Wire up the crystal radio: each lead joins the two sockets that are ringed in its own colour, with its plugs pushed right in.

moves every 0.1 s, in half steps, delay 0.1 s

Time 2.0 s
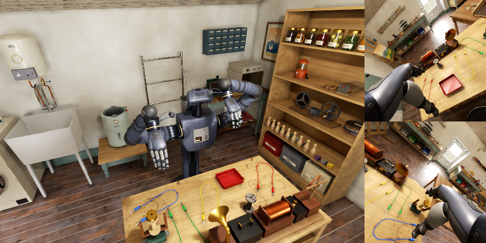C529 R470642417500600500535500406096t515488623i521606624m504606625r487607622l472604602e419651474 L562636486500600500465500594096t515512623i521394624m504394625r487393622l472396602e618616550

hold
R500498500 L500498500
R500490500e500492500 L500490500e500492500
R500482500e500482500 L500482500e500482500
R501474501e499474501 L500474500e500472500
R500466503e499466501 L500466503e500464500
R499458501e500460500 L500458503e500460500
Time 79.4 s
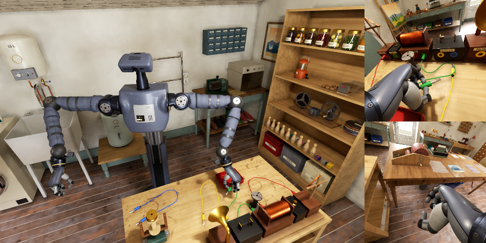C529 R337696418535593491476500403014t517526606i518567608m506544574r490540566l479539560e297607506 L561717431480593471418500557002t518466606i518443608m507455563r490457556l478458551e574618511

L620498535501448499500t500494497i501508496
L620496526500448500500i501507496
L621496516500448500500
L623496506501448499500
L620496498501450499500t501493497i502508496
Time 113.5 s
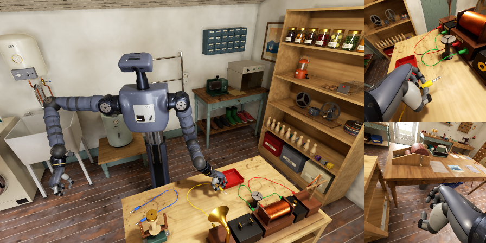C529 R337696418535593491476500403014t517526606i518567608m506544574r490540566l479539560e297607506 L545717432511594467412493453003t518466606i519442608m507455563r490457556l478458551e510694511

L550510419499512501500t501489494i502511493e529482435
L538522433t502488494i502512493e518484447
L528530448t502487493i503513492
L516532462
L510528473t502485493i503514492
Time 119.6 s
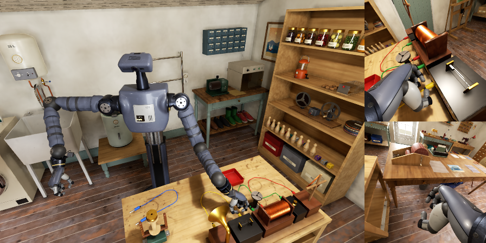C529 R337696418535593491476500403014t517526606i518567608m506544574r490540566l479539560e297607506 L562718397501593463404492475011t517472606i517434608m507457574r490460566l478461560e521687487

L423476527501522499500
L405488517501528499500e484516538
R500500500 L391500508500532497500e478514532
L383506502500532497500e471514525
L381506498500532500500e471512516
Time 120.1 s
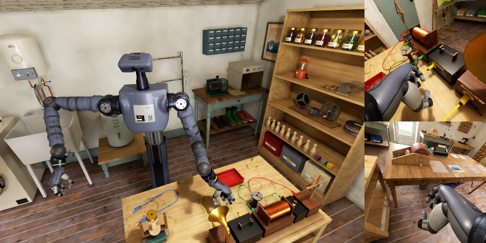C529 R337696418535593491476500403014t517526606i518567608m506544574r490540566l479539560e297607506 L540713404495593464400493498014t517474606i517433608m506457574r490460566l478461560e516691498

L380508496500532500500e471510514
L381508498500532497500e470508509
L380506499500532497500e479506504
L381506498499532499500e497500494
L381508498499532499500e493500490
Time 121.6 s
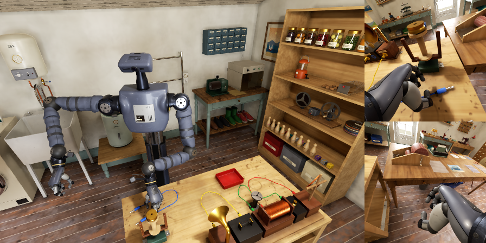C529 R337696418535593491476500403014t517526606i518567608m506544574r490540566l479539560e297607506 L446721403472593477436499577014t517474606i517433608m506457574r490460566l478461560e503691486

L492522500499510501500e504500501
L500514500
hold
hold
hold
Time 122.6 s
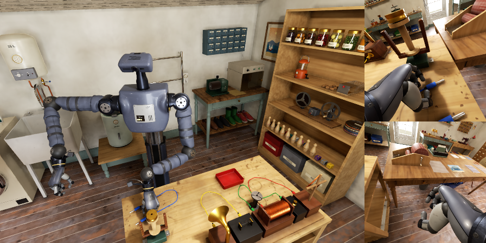C529 R337696418535593491476500403014t517526606i518567608m506544574r490540566l479539560e297607506 L440729401470593480443500582014t517474606i517433608m506457574r490460566l478461560e501691485

L490528493t500496500i500504500
L497520497t500495500i500505500
L501512501i500505500
L501508501i501505500
Li501505500
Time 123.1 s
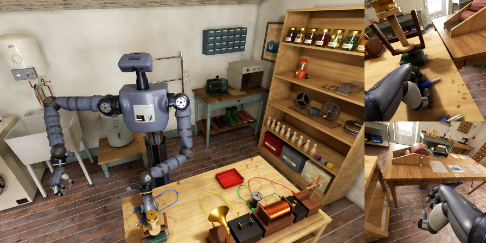C529 R337696418535593491476500403014t517526606i518567608m506544574r490540566l479539560e297607506 L438735399470593479443500582008t518470606i518437608m507457574r490460566l478461560e498691485

L503508500t500498500i501505500
Lt499497500i500505500
Lt499496500i500505500
Lt500498499i500502499
Lt501492496i502507495m500500497r500500498l501499498
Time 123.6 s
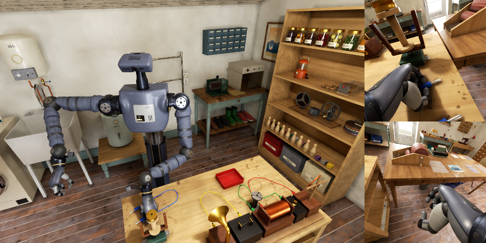C529 R337696418535593491476500403014t517526606i518567608m506544574r490540566l479539560e297607506 L438735399470593479443500582003t518468606i518443608m507457574r490460566l478461560e498691485

L501508501501500499500t501487493i502512492r500500497
Lt501487493i502513492m500500497l501500497
Lt501486494i500514492m500500497r500500497l501500498
Li496513493m500500497r500500497l501500498
Lm500500497l500500498
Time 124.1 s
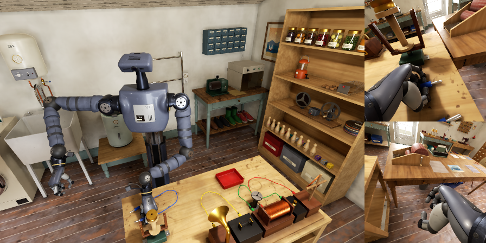C529 R337696418535593491476500403014t517526606i518567608m506544574r490540566l479539560e297607506 L438735399470593479443500582001t517466605i522443607m507456570r490460563l479461557e498691485

Lm500500497r500500497l500500498
hold
L504502501m500500497r500499497l500499498
L504496501
L503480500499496499500
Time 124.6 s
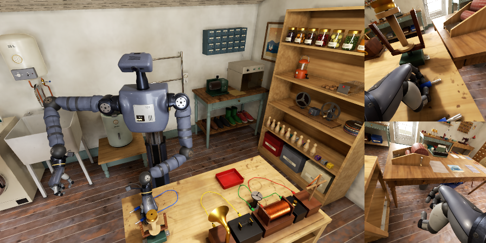C529 R337696418535593491476500403014t517526606i518567608m506544574r490540566l479539560e297607506 L438735399471593480443500582001t518466606i519443607m507456565r490460558l478460553e498691485

L501460501497492497500t502489494i503512493m500499498r500499498l500499498e499496493
L507446502494486494500t501494497i501507496
L517440503493480493500t501495498i501506497r500499499
L539446506492474491500t501494497i502508496m500499499r500498499
L564458508490470487500t501492496i502509495
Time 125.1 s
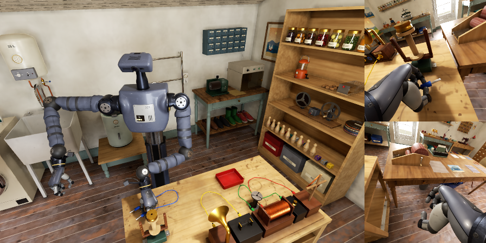C529 R337696418535593491476500403014t517526606i518567608m506544574r490540566l479539560e297607506 L441723399478593472433506574002t518466606i518443608m507455563r490458556l478458551e496691484

L590472510490466484500t501490494i502511494e525504512
L609484512490464484500t501488494i502512493e538502516
L620494512490462484500t502487493i503513492e542502521
L623496512492462483500t502486492i503514491e541500519
L621496511493464481500e539498515
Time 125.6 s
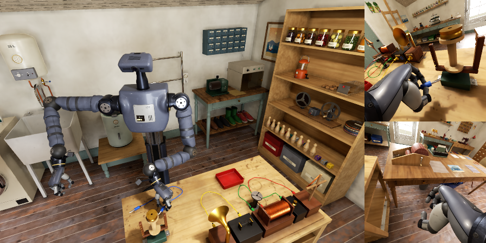C529 R337696418535593491476500403014t517526606i518567608m506544574r490540566l479539560e297607506 L466717402499592461416521550002t518466606i518443607m507455562r490457556l478458551e504691488

L620496509493464481500i503514492e537496512
L621496511493462481500
L622494508496462482500e510504521
L622496508496464482500e481512532
L619498511498464480500e477510525
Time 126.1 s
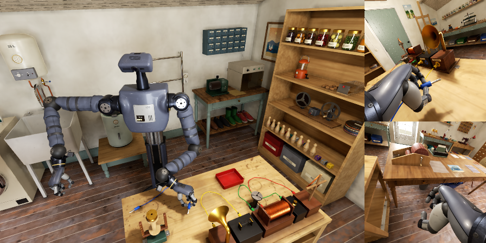C529 R337696418535593491476500403014t517526606i518567608m506544574r490540566l479539560e297607506 L504715405531587461409539514002t518466606i519443607m507455562r490457556l478458551e512691493

L620496509500462480500e481506510
L622496508500462480500e494500491
L610504502502464482500
L598510495502468482500
L575520486502474484500
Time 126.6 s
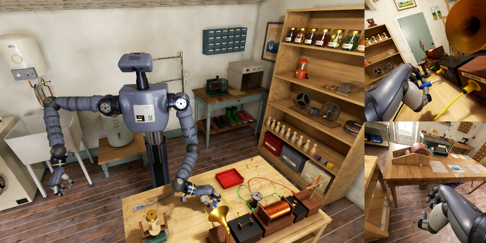C529 R337696418535593491476500403014t517526606i518567608m506544574r490540566l479539560e297607506 L537715407557579477418555484002t518466606i519443607m507455562r490457556l478458551e509692494

L553530477502478490500
L529532472502484493500e493480443
L513530473501490496500e494480450
L509522480500496497500t501487493i503513492
L504512487t501488494i503512493
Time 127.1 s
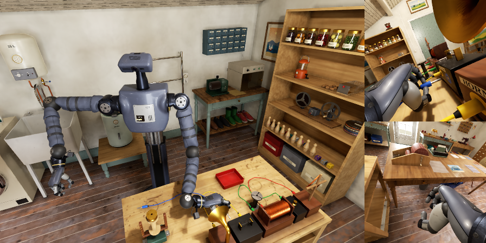C529 R337696418535593491476500403014t517526606i518567608m506544574r490540566l479539560e297607506 L548723401566574488426562472002t518466606i519443607m507455562r490457556l478458551e508687480

L503504494t500493497i501508496
L501502496t500495497i501506497
hold
L500500497
hold
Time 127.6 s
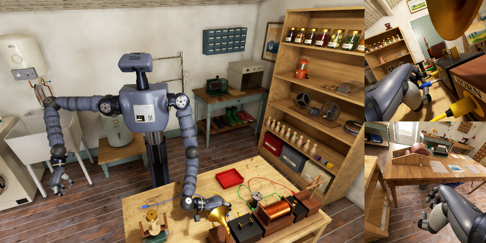C529 R337696418535593491476500403014t517526606i518567608m506544574r490540566l479539560e297607506 L549724400567574487426562472002t518466606i518443608m507455562r490457556l478458551e507686477

hold
L501500496500498500500
L503500492
L505498485500498500500
L506498483
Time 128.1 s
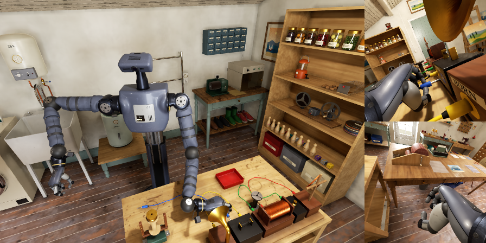C529 R337696418535593491476500403014t517526606i518567608m506544574r490540566l479539560e297607506 L549724398567574488427562472002t518466606i518443608m507455562r490457556l478458551e507685475

L506500486
L504500490
L501500496
hold
hold
L503500492t500491495i502511494m500501501r499500501
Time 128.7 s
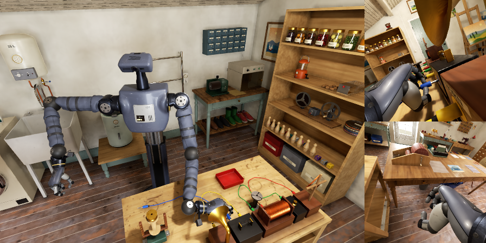C529 R337696418535593491476500403014t517526606i518567608m506544574r490540566l479539560e297607506 L550724395567574488427562471002t518466606i518443608m507455562r490457556l478458551e506683471

L506500486t501488494i503513492
L507498482
L507498482t502485492i504516491
L507498479t502482490i504518489m500499500r500500499
L509500478499500501500t503479488i505520487
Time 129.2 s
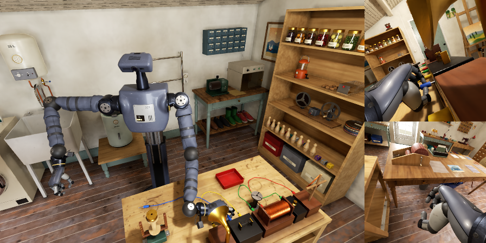C529 R337696418535593491476500403014t517526606i518567608m506544574r490540566l479539560e297607506 L552724392567574489427562471001t517466606i519443607m507456563r489457557l478458551e505681467

L509500475t504477486i505522484
L509500472t505475483i506524481
L510498470t505472481i506526479
L509498472
L510498470t506473481
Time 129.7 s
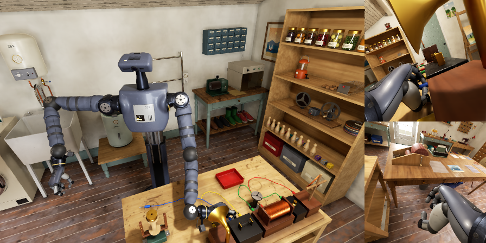C529 R337696419535593491476499403014t517526606i518567608m506544574r490540566l479539560e297607506 L553724389567574489427562470001t515465605i519443608m507455563r490457556l478459551e504677462

hold
hold
L510496476t507480488i505522485
L509496480t503493497i502509496
L507496487t500501500i500501500
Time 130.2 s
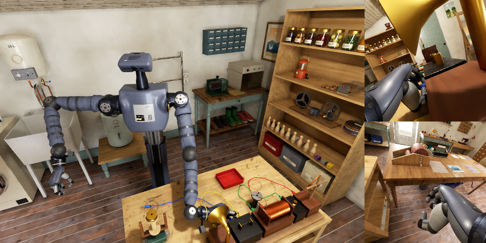C529 R337696419535593491476499403014t517526606i518567608m506544574r490540566l479539560e297607506 L553724388567574489427561470000t512464605i518443608m507455563r490457556l478459551e503676460

L504498493t501503500i500499500
L503500500t501504500i500498499
Lt501504500i500497499
L500498506t502506501i499493499m500501505r500502504l501501504
L501498504t503503501m500500506r500501503l500501503
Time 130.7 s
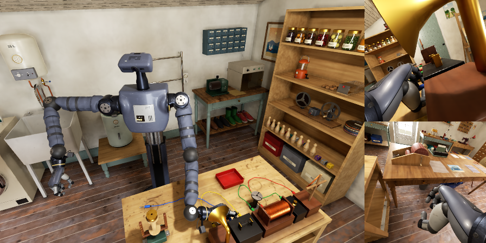C529 R337696418535593491476500403014t517526606i518567608m506544574r490540566l479539560e297607506 L553724387566574488427561471005t513468605i518440608m507455563r490457556l478459551e504677462

R501500499 L501500501t503501501i499497500m500500506r500502507l501502506
Lt503500500m500500505l500500503
Lt502500500i500501500m500501504r500500504l500500503
Lm500501504r500500502l500500502
Lr500500502
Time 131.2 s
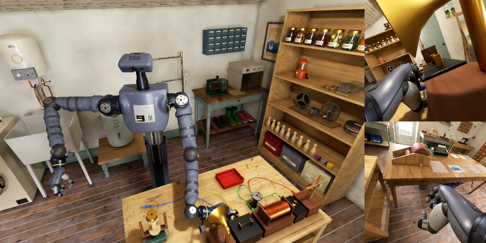C529 R338696418535593491476500403014t517526606i518567608m506544574r490540566l479539560e297607506 L554724388566574488427561471011t517471606i517434608m507456572r490459564l478460557e504678463

R497500503 L496500499
R499500501 L497500497r500500501l501500501
hold
hold
hold
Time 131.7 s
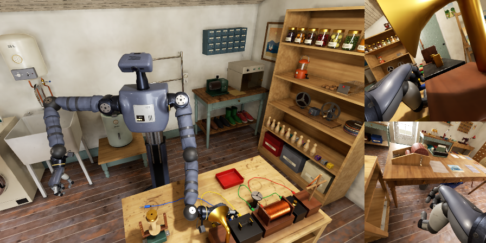C529 R337696418535593491476500403014t517526606i518567608m506544574r490540566l479539560e297607506 L553724388566574488427561471011t517471606i517435608m507456574r490459565l478460559e504677462

L499494504
L494488508
L488478514500502500500
L481468521501506501500t500502500i500498500
L468462533499512504500
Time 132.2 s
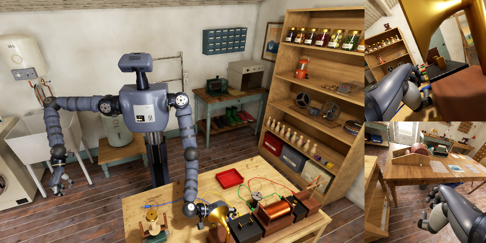C529 R337696418535593491476500403014t517526606i518567608m506544574r490540566l479539560e297607506 L551720390566574487426561472011t517472606i517435608m507456574r490459566l479460559e505680466

L454464542498522507500
L434472544498534513500
L416480542498542516500e522532595
L400492538500548517500e520524587
L392502532501550518500e514516578
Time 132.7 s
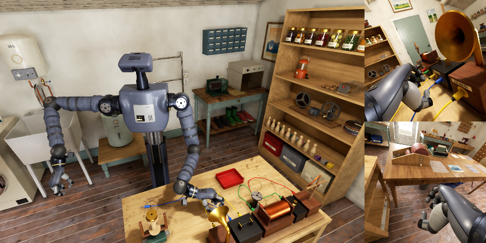C529 R337696418535593491476500403014t517526606i518567608m506544574r490540566l479539560e297607506 L533712400551580469415552495014t517473606i517433608m507456574r490459566l479460559e511690488

L388506528502552520500e510512568
L389506526504552518500e512506558
L389508526505552520500e513502548
L389508526507552519500e513500540
L389508524508554517500e514498529
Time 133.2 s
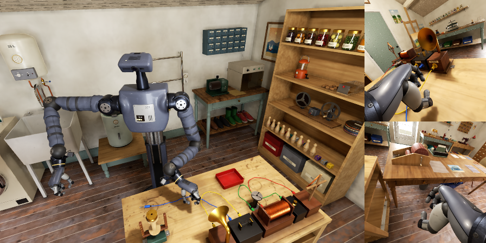C529 R337696418535593491476500403014t517526606i518567608m506544574r490540566l479539560e297607506 L504714407520587456414537535014t517473606i517433608m507456574r490459566l479460559e514693506

L389508524511554517500e514498517
L389506521512552516500e511498506
L389508521514552514500e509498494
L389508521514554514500e506496483
L391510519515554513500e503496475
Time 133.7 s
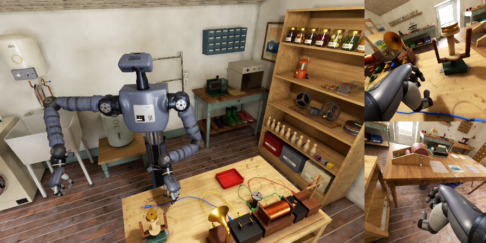C529 R337696418535593491476500403014t517526606i518567608m506544574r490540566l479539560e297607506 L469717414483593466442518579014t517473606i517433608m507456574r490459566l479460559e517692509

L405514514515550510500e505496468
L422522511515546510500e508494465
L446528508515540507500
L469530502510530504500
L487526498507520502500
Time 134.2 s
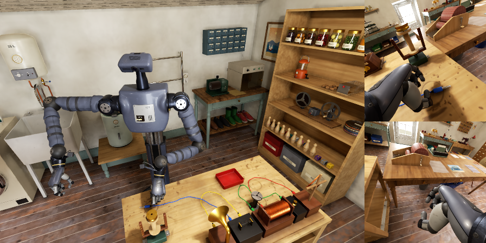C529 R337696418535593491476500403014t517526606i518567608m506544574r490540566l479539560e297607506 L446722419466594491480502598014t517473606i517433608m507456574r490459566l479460559e518691501

L497518497504512501500
L501510499
L501504499501502501500
hold
hold
